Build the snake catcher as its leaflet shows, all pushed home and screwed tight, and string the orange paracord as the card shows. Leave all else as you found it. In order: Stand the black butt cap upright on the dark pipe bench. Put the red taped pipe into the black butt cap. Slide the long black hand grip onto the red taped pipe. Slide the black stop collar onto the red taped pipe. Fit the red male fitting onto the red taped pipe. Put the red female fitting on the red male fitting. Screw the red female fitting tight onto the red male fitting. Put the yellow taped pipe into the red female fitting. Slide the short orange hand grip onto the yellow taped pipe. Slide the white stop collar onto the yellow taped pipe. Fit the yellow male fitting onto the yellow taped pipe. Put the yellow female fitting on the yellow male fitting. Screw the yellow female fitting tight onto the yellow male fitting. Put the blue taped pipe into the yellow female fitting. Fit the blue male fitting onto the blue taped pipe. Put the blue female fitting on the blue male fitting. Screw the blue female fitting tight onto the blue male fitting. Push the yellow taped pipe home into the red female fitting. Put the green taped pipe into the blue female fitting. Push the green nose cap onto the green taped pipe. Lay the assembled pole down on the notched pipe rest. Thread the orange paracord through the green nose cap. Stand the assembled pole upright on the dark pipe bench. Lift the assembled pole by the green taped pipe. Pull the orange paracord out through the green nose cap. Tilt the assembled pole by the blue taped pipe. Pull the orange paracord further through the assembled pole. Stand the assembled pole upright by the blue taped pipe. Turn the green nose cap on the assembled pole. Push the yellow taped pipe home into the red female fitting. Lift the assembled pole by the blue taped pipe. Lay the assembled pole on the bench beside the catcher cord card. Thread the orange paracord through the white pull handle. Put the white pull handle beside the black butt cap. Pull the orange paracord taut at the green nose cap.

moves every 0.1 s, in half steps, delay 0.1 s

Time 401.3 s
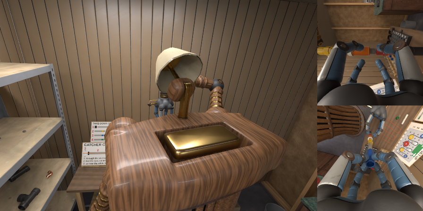C523 R516628487503600502534498594022t500481677i520499679m501522679r479502679e612568519 L507715487600500507505571429058t500539679i539500679m500461679r461500679e428722378

Rt499518489i468503479r537506474
hold
Ri468505479m494462472r537504473
hold
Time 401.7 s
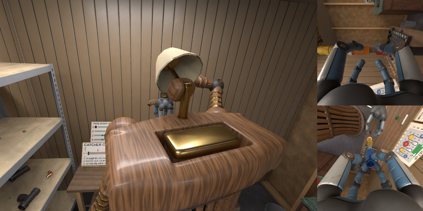C523 R516628487502600502534498594021t500481677i520498679m503522679r479503679e612568519 L507715487600500507505571429058t500539679i539500679m500461679r461500679e428722378

hold
R501498497
R502500499i468506479m493462472r537503474
R504500500
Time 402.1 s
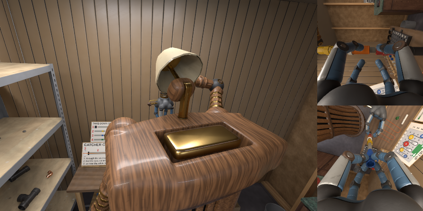C523 R516628487502600502534498594021t500481677i520498679m503522679r479502679e612568519 L507715487600500507505571429058t500539679i539500679m500461679r461500679e428722378

R504498500
R504498500
Rt500517490i468507479m493462472
hold
